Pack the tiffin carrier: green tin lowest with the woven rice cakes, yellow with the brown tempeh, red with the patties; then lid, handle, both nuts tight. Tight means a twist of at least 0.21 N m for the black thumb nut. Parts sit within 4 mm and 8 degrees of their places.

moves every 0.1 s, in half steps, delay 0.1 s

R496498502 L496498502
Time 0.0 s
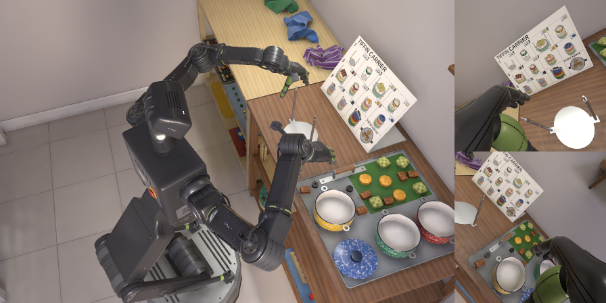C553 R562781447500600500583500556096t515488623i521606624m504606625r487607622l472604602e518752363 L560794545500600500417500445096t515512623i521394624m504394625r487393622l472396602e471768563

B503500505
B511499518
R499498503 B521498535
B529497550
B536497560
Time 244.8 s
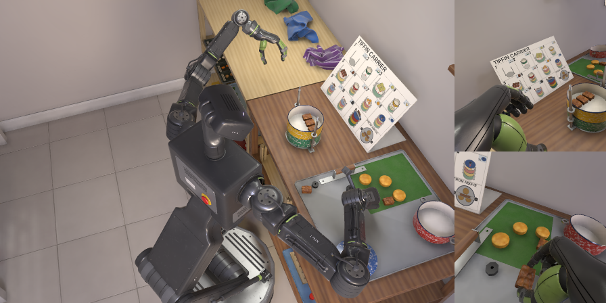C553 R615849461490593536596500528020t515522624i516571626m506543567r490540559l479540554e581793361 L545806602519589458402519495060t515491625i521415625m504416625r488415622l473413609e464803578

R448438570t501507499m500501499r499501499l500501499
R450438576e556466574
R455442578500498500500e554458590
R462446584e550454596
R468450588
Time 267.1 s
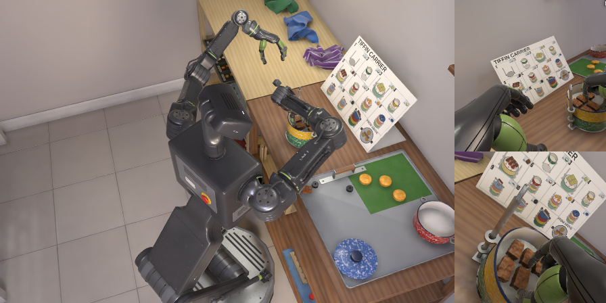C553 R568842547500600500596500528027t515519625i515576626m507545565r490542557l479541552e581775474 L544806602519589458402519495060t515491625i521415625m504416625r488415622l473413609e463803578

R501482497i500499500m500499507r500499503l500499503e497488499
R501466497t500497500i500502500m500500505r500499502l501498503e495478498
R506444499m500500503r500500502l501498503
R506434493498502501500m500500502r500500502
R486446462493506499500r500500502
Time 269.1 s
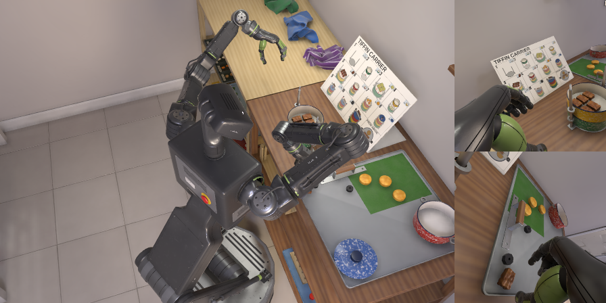C553 R569846481498595467600500494030t515515625i515578626m507544574r490540566l479539559e590759452 L544806602519589458402519495060t515491625i521415625m504416625r488415622l473413609e463803578

R499516494
R498504496499500498500
hold
hold
R501510497
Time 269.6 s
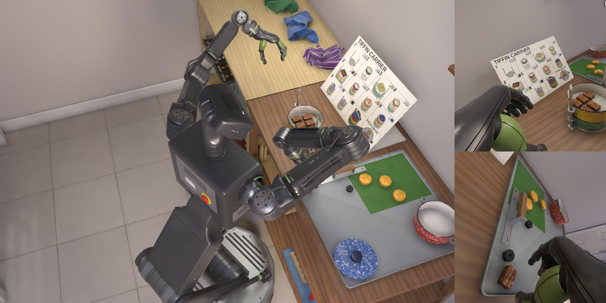C553 R570851478498594466600500493030t515515625i515578626m507544574r490540566l479539559e591762453 L544806602519589458402519495060t515491625i521415625m504416625r488415622l473413609e463803578

R501524497t501502500i500499500
R502536495500502500500t500506499i500494499m500500499r500500499l500500499
R502540495t500501500i500499500m499500500r500499500l500500501
R502534495t500505499i500496499r500500499l501500500
R501524497t500504500i500496500m500500501r500500501
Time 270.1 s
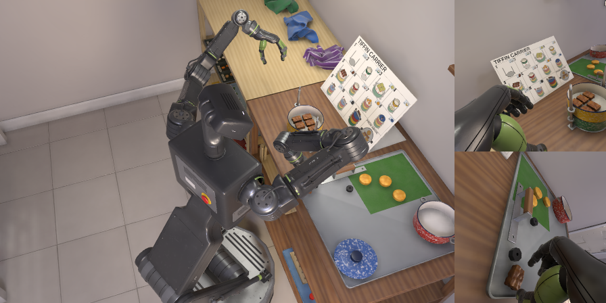C553 R570858478497594466600500492025t515519624i515574625m506544573r490540566l478539559e592767455 L544806602519589458402519495060t515491625i521415625m504416625r488415622l473413609e463803578

R499514498i500496500
R499508498t500503500i500497500
Rt500501500i500499500
Rt501505499i501495499m500500498r500500497l500500498
Rt501506499i501494499m500500497
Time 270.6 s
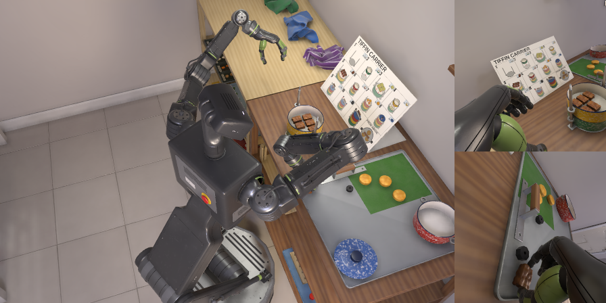C553 R571862478497594466600500492021t515522624i515572625m506543574r490540566l479539559e592770457 L544806602519589458402519495060t515491625i521415625m504416625r488415622l473413609e463803578

Rt501507499i501493499m500500497r500500497l500500497
R498496496m500500497r500500497
R498484496i500494499m500500497r500500497l501500498
R501466502m500500497r500500497l500501498
R496446521500496500500m500500497r500500497l500501498
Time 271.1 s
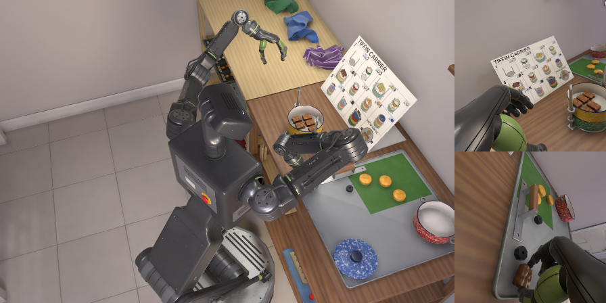C553 R570860478497594466600500492020t515523624i515571625m506544569r490540561l479539555e592769456 L544806602519589458402519495060t515491625i521415625m504416625r488415622l473413609e463803578

R490434541500492500500e478456505
R486432565501488502500m500500497r500501498l500501498e470458517
R484436579501486502500
R484438585500486500500
R484438585500486500500m500501499r499501499
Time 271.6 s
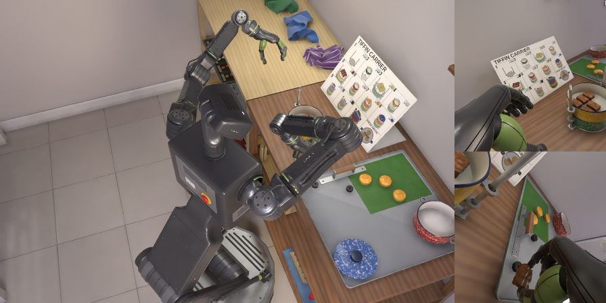C553 R567843494500594466600500502020t515523624i515571625m506544565r490541558l478541553e586759459 L544806602519589458402519495060t515491625i521415625m504416625r488415622l473413609e463803578

R484438585500486500500
R485440582500486500500
R490444587502486499500
R496454591503484501500
R509474596503482501500e481540543
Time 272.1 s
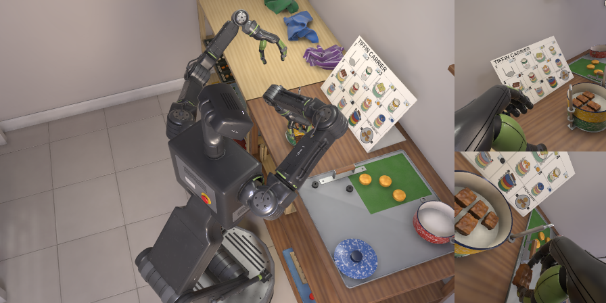C553 R564827518505594466599500515020t515523624i515571625m506545564r490542558l478541552e576755468 L544806602519589458402519495060t515491625i521415625m504416625r488415622l473413609e463803578

R521496595502482499500e496572545
R534516583500484500500e498580542
R537528567502486499500e497570534
R530528544502490499500e499562524
R517520525502494499500e500546515
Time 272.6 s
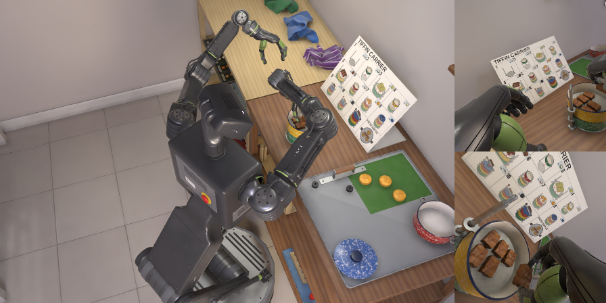C553 R571830542509594466596501529020t515523624i515571625m506545564r490542558l478541552e573773480 L545806602519589458402519495060t515491625i521415625m504416625r488415622l473413609e463803578

R508510509e501526506
hold
hold
R501500497502500499500
hold
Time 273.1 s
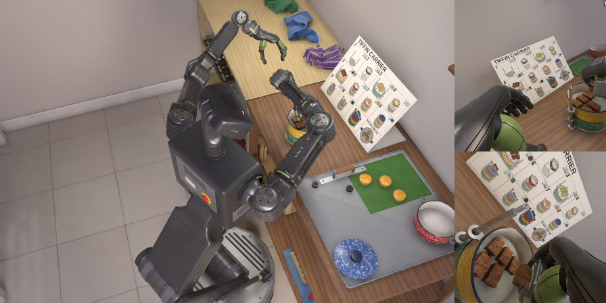C553 R572831544510594467595500531020t515523624i515571625m506545564r490542558l478541552e573776480 L544806602519589458402519495060t515491625i521415625m504416625r488415622l473413609e463803578

hold
R498512490e506518499
R496528485e511534500
R495538483e511538500
R493538483e505528502
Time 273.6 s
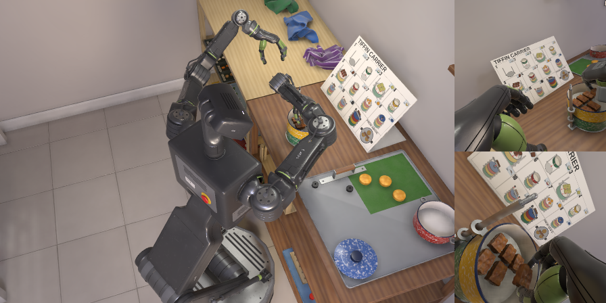C553 R572835542510594468595500530020t515523624i515571625m506545564r490542558l478541552e575779480 L544806602519589458402519495060t515491625i521415625m504416625r488415622l473413609e463803578

R494532487
R497524488t500504499i501495499
R499514492t500501500i500498500
R500506496t500499500i500501500
Rt500497500i500503500
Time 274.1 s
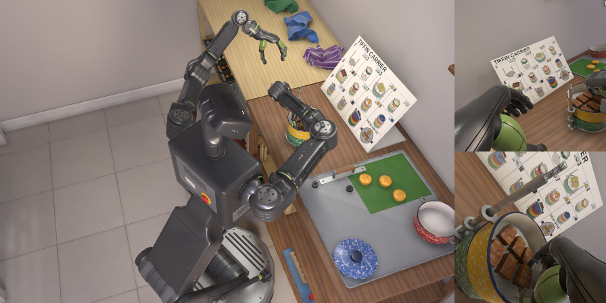C553 R571843540510594468595500530021t515522624i515572625m506545564r490542558l478541552e577784479 L544806602519589458402519495060t515491625i521415625m504416625r488415622l473413609e463803578

Rt500498500
hold
R498498496
hold
Rt500499500
R499492498
R499478498
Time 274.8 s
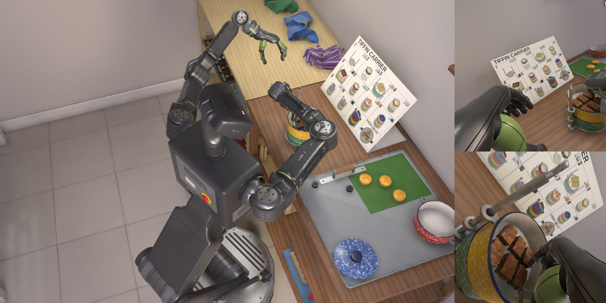C553 R571843540510594468595500530024t515520624i515574625m506545564r490542558l478541552e577785479 L544806602519589458402519495060t515491625i521415625m504416625r488415622l473413609e463803578

R501462502t500498500
R505448507m500500502r500500501l500500501
R506440513m500499505r500498503l500500503
R506436515i500501500m500500506r501497504
R504444509m500500506r500499505l501498504
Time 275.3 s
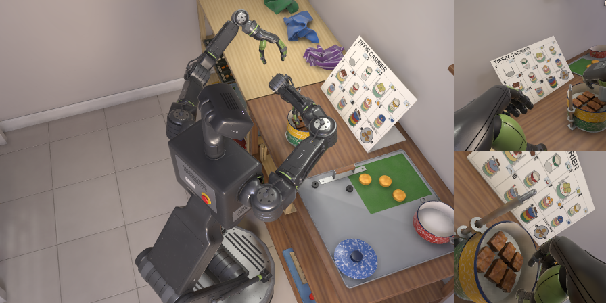C553 R571833542510594468595500530026t515519624i515574625m506544567r490541559l478541553e576780480 L544806602519589458402519495060t515491625i521415625m504416625r488415622l473413609e463803578

R503460501m500500505
R501478497r500501503l500500502
R501490497l500500502
Rr500500502
hold
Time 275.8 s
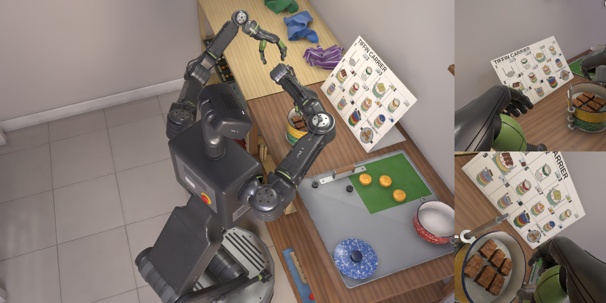C553 R572824544510594468595500531026t515518624i515575625m506544574r490540565l478540559e574776480 L544806602519589458402519495060t515491625i521415625m504416625r488415622l473413609e463803578

Rr500500501
Rt500498500i500503500m500500501
Rt500486501i500518499m499504512r500500506l500499501
Rt500467497i502537493m498527535r498510529l501498514
Rt500454487i505544486m497564538r496544547l497519541
Rt500461482i506536483m499578520r494581534l492562540
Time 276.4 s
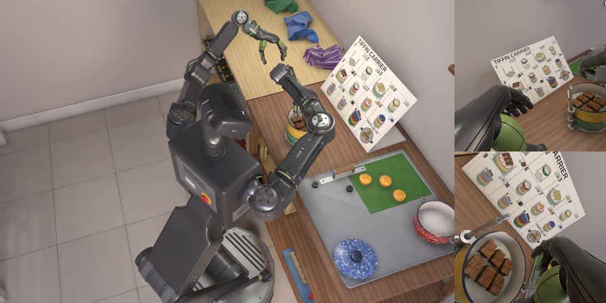C553 R572824544510594468595500531068t515496624i516602622m505556600r490543585l479537568e574776480 L544806602519589458402519495060t515491625i521415625m504416625r488415622l473413609e463803578

Rt499477486m500557501r496574512l488584510
Rt500492493r502543494l494563487
Rt500497496m500510495r503515493l499526483
Rr503510494l501509491
R506498489t500507506i500489510m500491509r501493508l503492507
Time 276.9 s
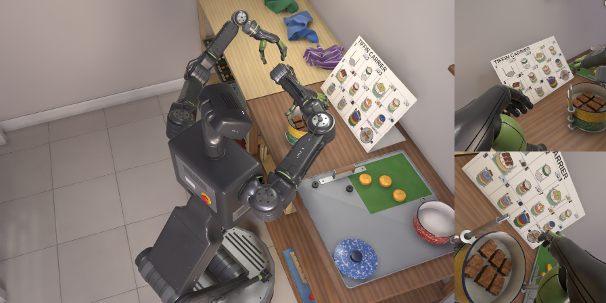C553 R572824544510594468595500530096t515464607i521629607m504628609r487624608l470620589e574776480 L544806602519589458402519495060t515491625i521415625m504416625r488415622l473413609e463803578

R516498476501498502500t500511510i500488510m500489510r500491508l502493507e520490481
R530498459503496501500t500510508i500487509m500488509r500488509l502492508e537478460
R547500438505494502500t500509505i500486509m500487508r500487508l500491508e551460437
R558502423506494504500t500506503i500488507m500488507r500488506l500490508e560460418
R565502413506494504500i500487506m500488505r500488504l500490507e565478407
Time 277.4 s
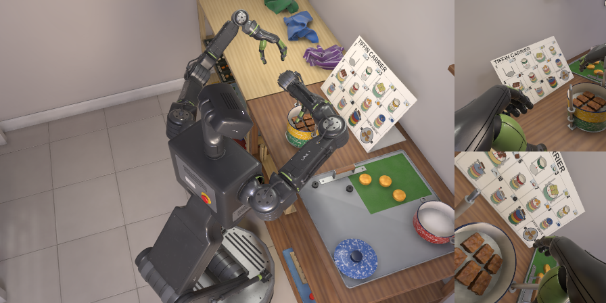C553 R580824534510595470594500534096t515477617i521613621m504613622r488612619l472610598e582771471 L544806602519589458402519495060t515491625i521415625m504416625r488415622l473413609e463803578

R566502411506494504500t500503502i500486503m500488502r500488501l501490506e562494401
R568504410506494504500t500505503m500490501r500493501l501495503e557502395
R566504411506494504500t500508504m500494500r500495500l500496502e547504393
R568504410506494504500t500508504m500497500l500498501
R569502412506494504500t500511503
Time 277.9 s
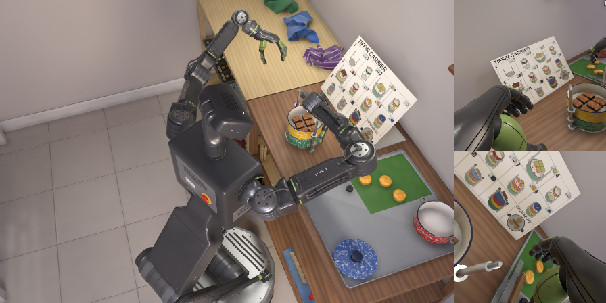C553 R599826511509597477592501539096t515486622i521596625m504597625r488598621l472599605e598768443 L544806602519589458402519495060t515491625i521415625m504416625r488415622l473413609e463803578

R572500415506494504500t500510502
R576498417506492504500t500501500i500498500m500498500
R579496420506492504500t500502500i499500500m500499500
R581494424506494504500t500502500i500501500
R583490430508494503500i500501500m500501500
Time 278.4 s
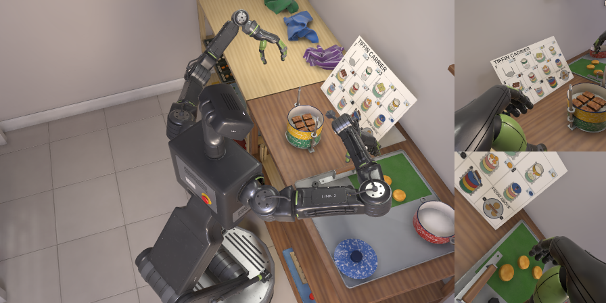C553 R619826490507598483589502546087t515494624i521596625m504596625r488597621l472598606e603774411 L544806602519589458402519495060t515491625i521415625m504416625r488415622l473413609e463803578

R586490432507494501500t500502500
R586494432505494502500
R586500432506492504500e484518442
R584504431508492503500e482514449
R583510430508494503500
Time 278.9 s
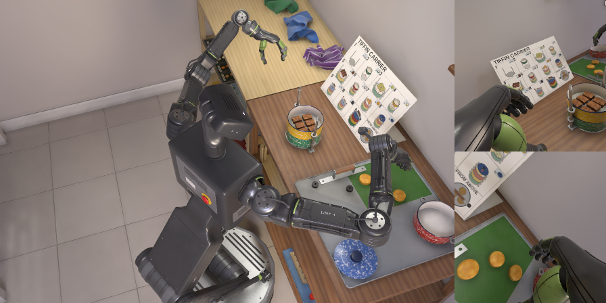C553 R643825472504599489586502552084t515497624i521596625m504596625r488597621l472598606e600780391 L545806602519589458402519495060t515491625i521415625m504416625r488415622l473413609e463803578

R580520429508494503500
R578526429507492501500
R577530430507492501500
R574532429507494501500
R574534429507494501500
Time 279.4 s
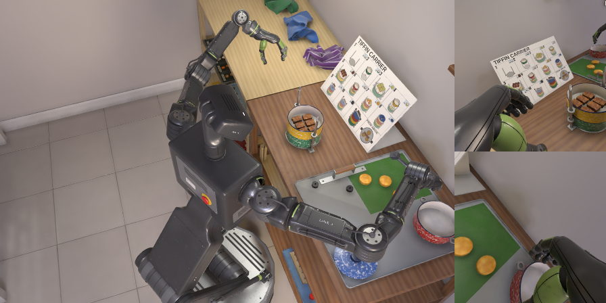C553 R666832453502600495582501557084t515497624i521596625m504596625r488597621l472598606e596786382 L545806602519589458402519495060t515491625i521415625m504416625r488415622l473413609e463803578

R569536433505494502500
R559538444504494500500e511508519
R542538460504496500500
R520532481
R504522494
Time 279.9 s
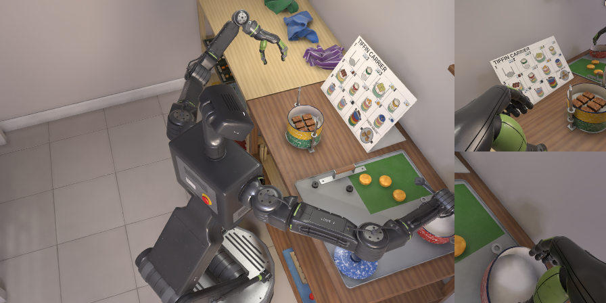C553 R682843439499600500579501561084t515497624i521596625m504596625r488597621l472598606e598789384 L545806602519589458402519495060t515491625i521415625m504416625r488415622l473413609e463803578

hold
R496498500
hold
hold
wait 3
R494496502
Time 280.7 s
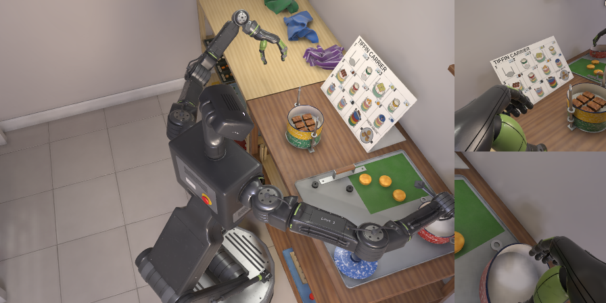C553 R682845439500600500579500561084t515497624i521596625m504596625r488597621l472598606e598790385 L545806602519589458402519495060t515491625i521415625m504416625r488415622l473413609e463803578

R495496504
hold
hold
hold
R502512499499496498500
R506530498499492498500t500495500i500505500m500505500r500505500l500504498
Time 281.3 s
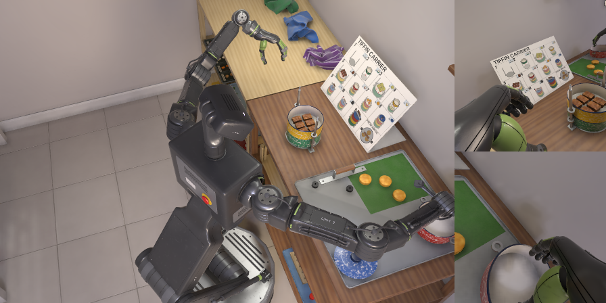C553 R682845439500600500579500561084t515497624i521596625m504596625r488597621l472598606e598790385 L545806602519589458402519495060t515491625i521415625m504416625r488415622l473413609e463803578

R504546498500494500500t500493500i500507500m500507500r500506500l500505497
R500554500r500506500l500504498
R497548499
R497532499t500496499i500503499m500505500r500505500l499505497
R498514501t500488495i500514492m500515493r500511495l500513491
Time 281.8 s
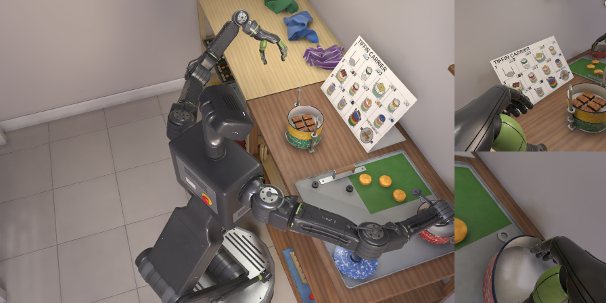C553 R683857439500600500577500564096t515490624i521604625m504603625r488604621l472601604e599795388 L545806602519589458402519495060t515491625i521415625m504416625r488415622l473413609e463803578

Rt501485492m500512494
Rt505486492i500509494m500507495r500508495l499512491
Rt502482490i500504497m499510495r500506497l499509493
R497496499t502478488m499511495r500507496l498509493
Rt501474485m499512495r500507496l498509492
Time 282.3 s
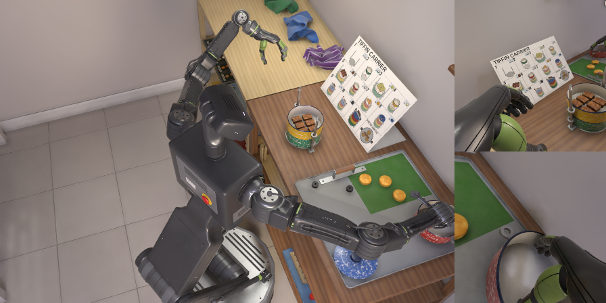C553 R683860439500600500577500564096t513491623i521617617m505611621r488614617l474609599e599795388 L545806602519589458402519495060t515491625i521415625m504416625r488415622l473413609e463803578

Rt503476487m499509496r500505497l498508493
Rt505483492i500498501m500505498r500504499l498506495
Rt506494498i500493503m500501500r500503499
Rt506506501i500488504m500498500l498505496
Rt505510502i500488504
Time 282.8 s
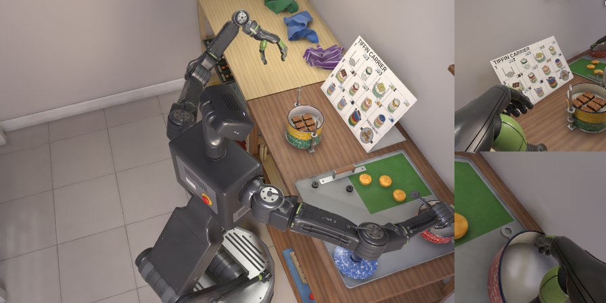C553 R683860439500600500577500564096t511491622i521615618m504613620r488617616l474610598e599795388 L545806602519589458402519495060t515491625i521415625m504416625r488415622l473413609e463803578

Rt503503501i500496502m500499500
Rt501495499i500503500m500502500
Rt500488497i500507498m500504499
Rt501486496i500507497m500504499
R496496500500498500500t501485495i500506497m500503499
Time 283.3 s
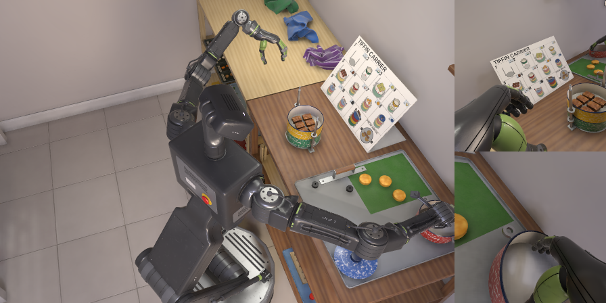C553 R683859439500600500577500564096t514497624i521609621m504613619r488619614l473612596e599795388 L545806602519589458402519495060t515491625i521415625m504416625r488415622l473413609e463803578

Rt502484495i500504498m500503499
Rt503484495i500503499
R498498501t503483495m500505499
hold
Rt503484494i500501499
hold
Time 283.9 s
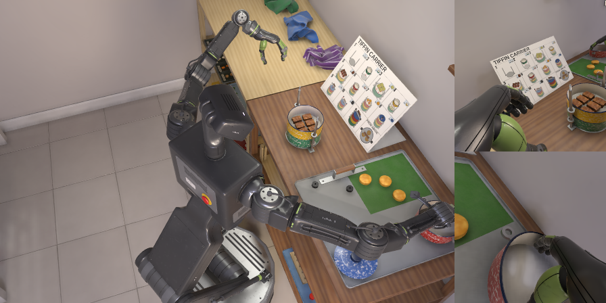C553 R683859439500600500577500564096t512493622i521616618m505613620r488617615l473611598e599796388 L545806602519589458402519495060t515491625i521415625m504416625r488415622l473413609e463803578

Rt504485494
hold
hold
R497484499
R497470499
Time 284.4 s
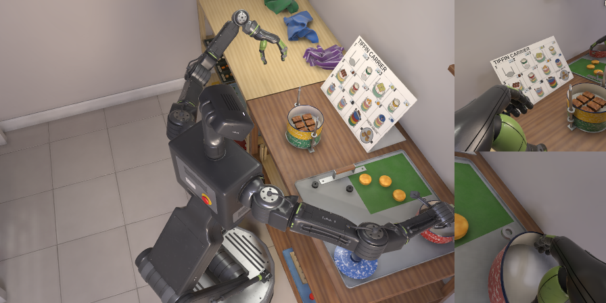C553 R683859439500600500577500564096t513491622i521617617m504613620r488617615l473611597e599796388 L545806602519589458402519495060t515491625i521415625m504416625r488415622l473413609e463803578

R498452501
R496442502
R496448500
R496464500e500484500
R497480499t502485495
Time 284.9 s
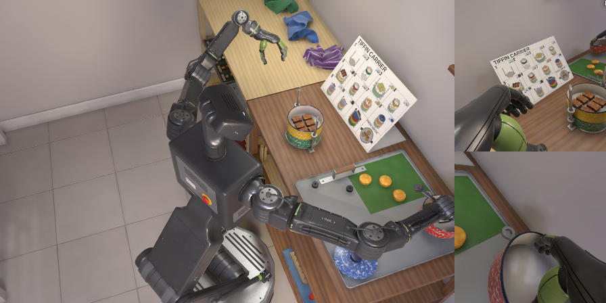C553 R683848439500600500577500564096t513491622i521617617m504613620r488617615l473611597e599792386 L545806602519589458402519495060t515491625i521415625m504416625r488415622l473413609e463803578

hold
hold
hold
R496494502
hold
R494494502
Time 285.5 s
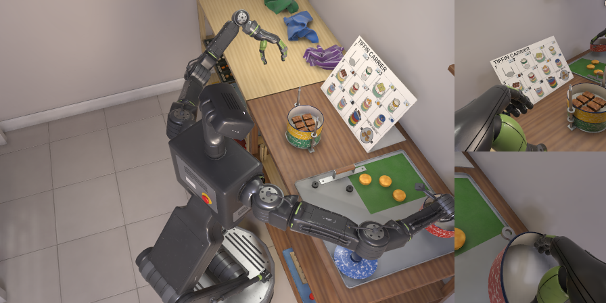C553 R683847439500600500577500564096t512491622i521617617m504613620r488617615l473611597e599791386 L545806602519589458402519495060t515491625i521415625m504416625r488415622l473413609e463803578

R484490509
R468486516
R444478531500502500500
R424474541
R412468549500502500500
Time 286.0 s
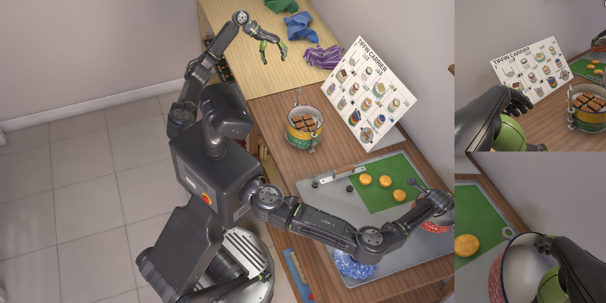C553 R674844444500600500577500564096t512491622i521617617m504613620r488617615l473611597e597790382 L545806602519589458402519495060t515491625i521415625m504416625r488415622l473413609e463803578

R407466551500502500500
R408464555
R409462557500502500500
R412460558
R413456561501502502500e506484515
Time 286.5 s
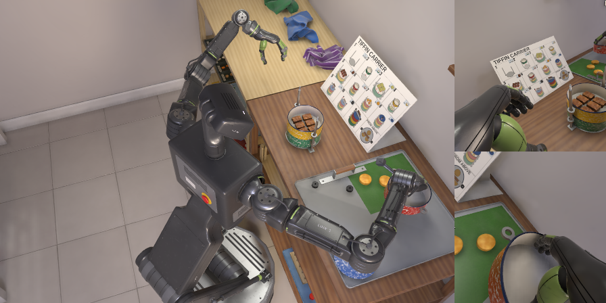C553 R648834460501600500578499562096t512491622i521617617m504613620r488617615l473611597e593788375 L545806602519589458402519495060t515491625i521415625m504416625r488415622l473413609e463803578

R418450563e513476525
R423446564
R427442568500502500500
R432440570
R437438571
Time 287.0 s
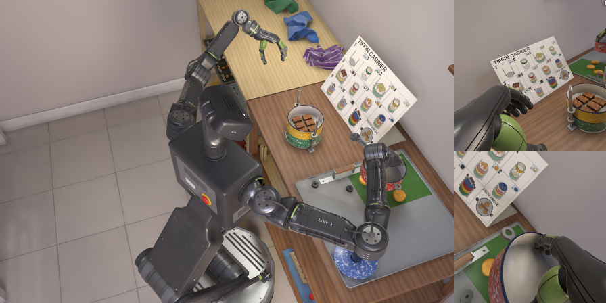C553 R629822476501600501579499561096t512491622i521617617m504613620r488617615l473611597e596783382 L545806602519589458402519495060t515491625i521415625m504416625r488415622l473413609e464803578

R439436572
R440438574500502500500e517452575
R441442575e512450580
R438448579502502499500e507454586
R436454580e502460591
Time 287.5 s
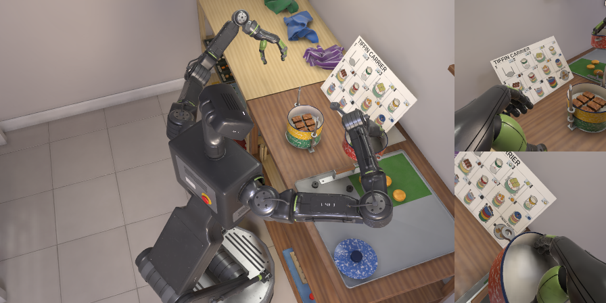C553 R613807496500600501580499560096t512491622i521617617m504613620r488617615l473611597e601772401 L545806602519589458402519495060t515491625i521415625m504416625r488415622l473413609e463803578

R437460581500502500500e495458596
R436468584e488460599
R434476585502502499500e484468598
R433482587e477474599
R435486587502502499500e470476598
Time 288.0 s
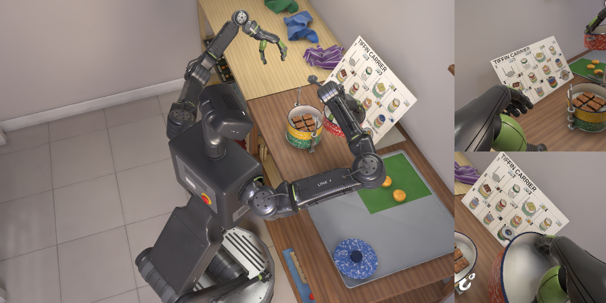C553 R595799519500600502581499558096t512491622i521617617m504613620r488617615l473611597e599761426 L544806602519589458402519495060t515491625i521415625m504416625r488415622l473413609e463803578

R434488585e463482601
R434488585502502499500e457486597
R434490585e450490596
R438496579e448494587
R447504569502502499500
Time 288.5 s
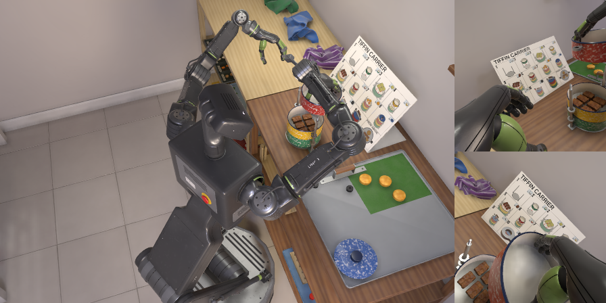C553 R577797543500600502582499557096t512491622i521617617m504613620r488617615l473611597e588756453 L544806602519589458402519495060t515491625i521415625m504416625r488415622l473413609e463803578

R466528543
R484550518
R497562503
R501562497
R500550496e507520506
